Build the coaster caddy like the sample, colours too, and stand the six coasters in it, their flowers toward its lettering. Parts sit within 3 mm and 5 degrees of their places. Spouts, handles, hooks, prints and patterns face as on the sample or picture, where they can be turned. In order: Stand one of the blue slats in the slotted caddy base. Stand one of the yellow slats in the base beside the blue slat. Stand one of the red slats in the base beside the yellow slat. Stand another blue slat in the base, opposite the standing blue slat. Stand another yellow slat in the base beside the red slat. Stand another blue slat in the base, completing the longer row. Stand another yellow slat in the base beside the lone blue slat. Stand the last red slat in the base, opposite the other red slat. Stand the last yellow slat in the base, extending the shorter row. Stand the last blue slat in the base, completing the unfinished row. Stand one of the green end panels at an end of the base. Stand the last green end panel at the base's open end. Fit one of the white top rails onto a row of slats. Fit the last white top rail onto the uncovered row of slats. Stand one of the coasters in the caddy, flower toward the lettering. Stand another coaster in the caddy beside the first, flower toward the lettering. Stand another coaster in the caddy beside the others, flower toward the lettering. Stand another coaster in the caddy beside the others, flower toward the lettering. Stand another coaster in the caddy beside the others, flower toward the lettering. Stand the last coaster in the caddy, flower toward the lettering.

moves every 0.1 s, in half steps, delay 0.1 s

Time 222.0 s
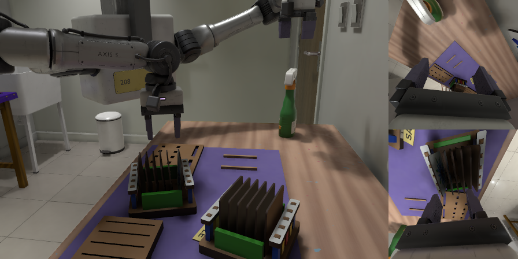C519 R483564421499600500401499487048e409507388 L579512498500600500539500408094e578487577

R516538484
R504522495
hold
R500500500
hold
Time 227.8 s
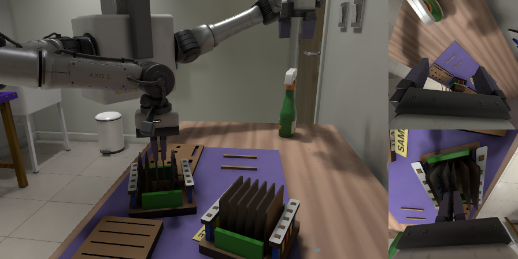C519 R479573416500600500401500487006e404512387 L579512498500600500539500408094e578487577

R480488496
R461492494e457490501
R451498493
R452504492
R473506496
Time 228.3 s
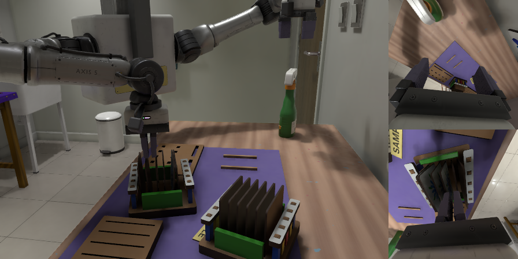C519 R471572415500600500401500487006e394511387 L579512498500600500539500408094e578487577

R493508499
R504508501
R504510501
R502510501
R500508500
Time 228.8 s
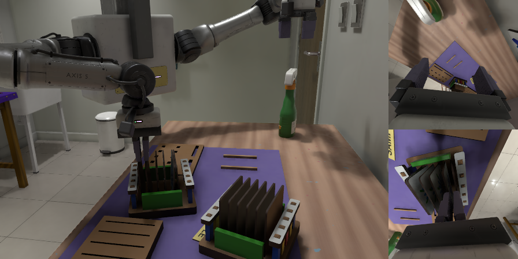C519 R469573414500600500401500487006e394512387 L579512498500600500539500408094e578487577

R500504500
hold
R502504501
R504504501
R506504502
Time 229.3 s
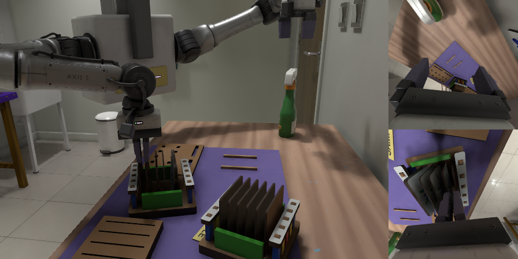C519 R470574415500600500401500487006e394512387 L579512498500600500539500408094e578487577

R504504501
R504504501
R504504501
hold
hold
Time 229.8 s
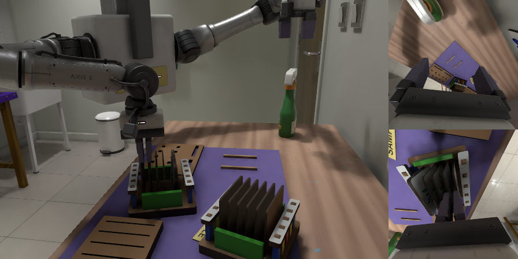C519 R471574415500600500401500487006e396512387 L579512498500600500539500408094e578487577

hold
hold
hold
R500502500
hold
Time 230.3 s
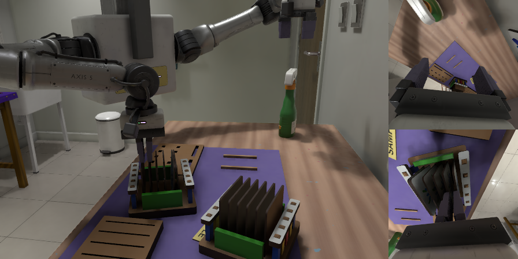C519 R471574415500600500401500487006e396512387 L579512498500600500539500408094e578487577

R500498500
R500496500
R501492498
R503488500500500500493
R522486502
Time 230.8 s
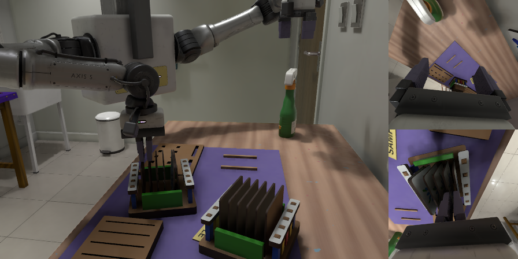C519 R471573415500600500401500487006e396512387 L579512498500600500539500408094e578487577

R542490506
R562496510
R568502512
R555506509e557496503
R535508505
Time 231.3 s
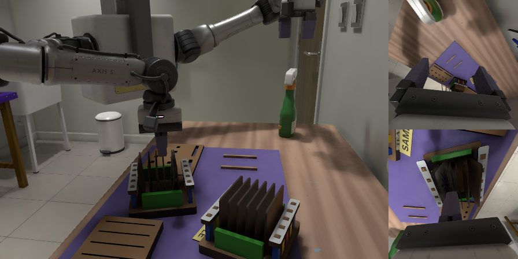C519 R484571417500600500401500487000e410511387 L579512498500600500539500408094e578487577

R517510501
R507512501
R500512500
R499508502
hold
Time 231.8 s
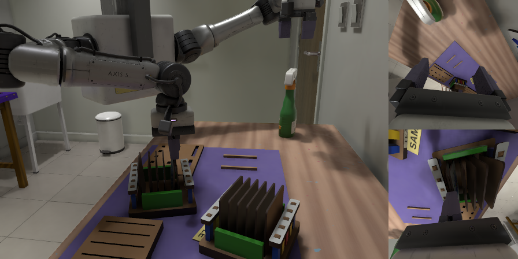C519 R488574417500600500401500487000e413512387 L579512498500600500539500408094e578487577

R499504502500500500514
hold
hold
hold
hold
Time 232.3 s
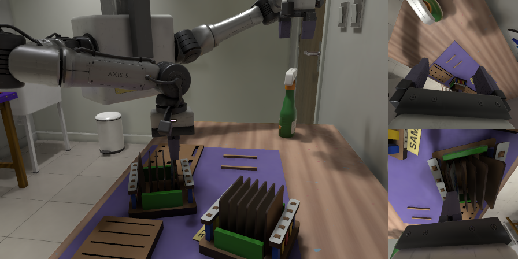C519 R488574417500600500401500487000e413512387 L579512498500600500539500408094e578487577

hold
hold
hold
hold
hold
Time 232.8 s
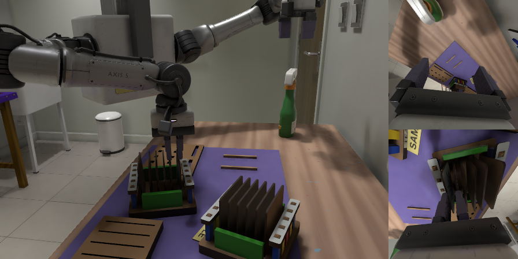C519 R488574417500600500401500487014e413512387 L579512498500600500539500408094e578487577

hold
hold
hold
hold
R497504500500500500497
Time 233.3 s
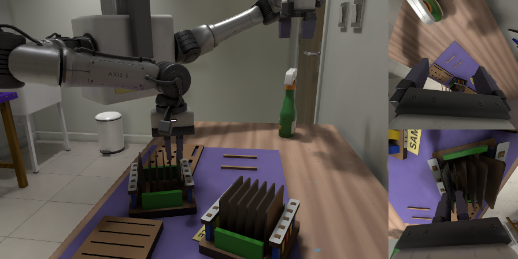C519 R488574417500600500401500487014e413512387 L579512498500600500539500408094e578487577

hold
hold
R500502500
R500500500
R500498500
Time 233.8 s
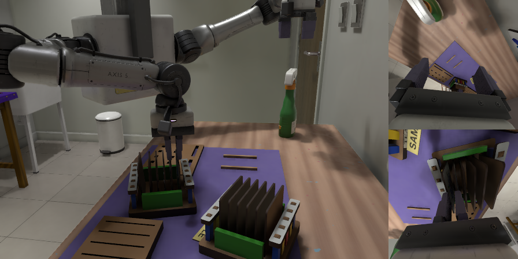C519 R488574417500600500401500487011e413512387 L579512498500600500539500408094e578487577

R500494500
R500488500
R487486497
R461488494
R432492491
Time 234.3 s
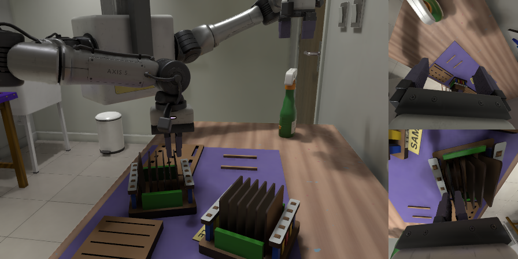C519 R486572417500600500401500487011e409511387 L579512498500600500539500408094e578487577

R412498487
R411502486e408498505
R421506489e418500508
R447508492
R477510497
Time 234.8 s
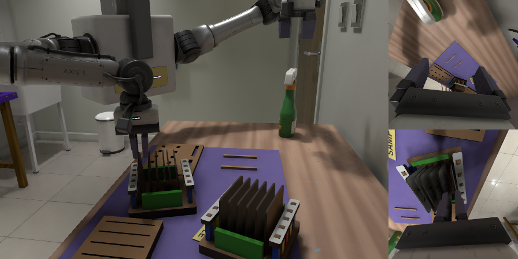C519 R465572414501600500401501487011e388511388 L579512498500600500539500408094e578487577

R500508500
R507508501
R506508499
R502508501
hold
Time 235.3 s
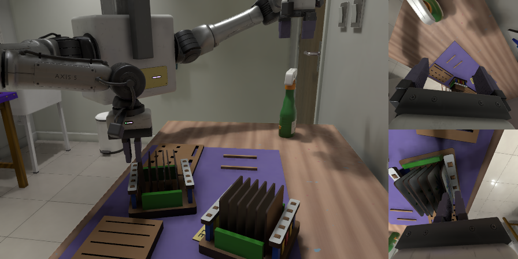C519 R464574414500600500401500487011e388512388 L579512498500600500539500408094e578487577

R499504502
R502504501
R503504503
R506504502
R506504502
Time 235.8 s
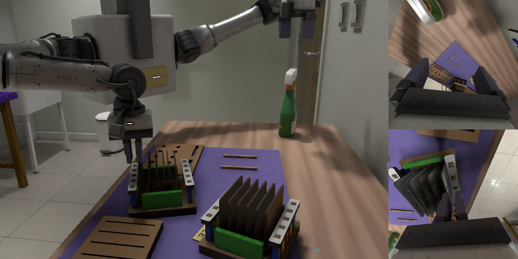C519 R465574414501600500401501487011e389512388 L579512498500600500539500408094e578487577

R504504501
R504504501
hold
R502504501
hold
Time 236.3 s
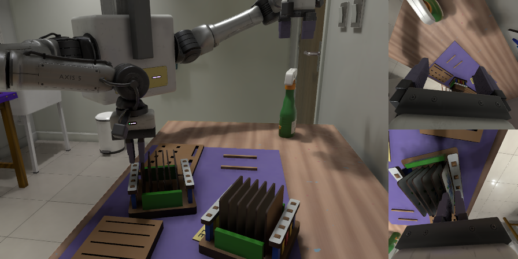C519 R466574414501600500401501487011e390512388 L579512498500600500539500408094e578487577

hold
hold
hold
hold
R500502500
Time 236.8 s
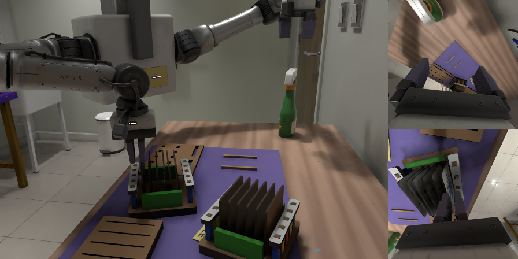C519 R466574414501600500401501487011e390512388 L579512498500600500539500408094e578487577

hold
hold
R502500501
hold
R500500500
